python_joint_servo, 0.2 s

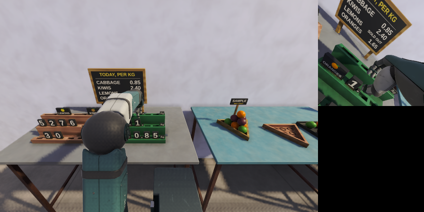R joints 90 18 88 31 0, 73 -627 187, 0 -11 -99, 0 -99 11, 32, tips 15 23 124, 24 71 125, 7 70 125. Torso joints 491. Base. Head -90 28. Camera -62 82 630, 0 -88 -47, -100 0 0
arm.servo_j([1.572, 0.316, 1.536, 0.535, -0.003])
arm.gripper.move(0.032)
arm.move_thumb(0.015, 0.023, 0.124)
arm.move_index(0.024, 0.071, 0.125)
arm.move_middle(0.007, 0.070, 0.125)
torso.move(0.491)
base.move(0.000, 0.000, 0.000)
head.move(-1.572, 0.490)

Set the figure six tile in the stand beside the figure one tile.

arm.servo_j([1.569, 0.317, 1.533, 0.540, -0.002])
arm.move_thumb(0.015, 0.023, 0.125)
arm.move_index(0.023, 0.071, 0.126)
arm.move_middle(0.007, 0.071, 0.125)
base.move(0.017, 0.000, 0.000)
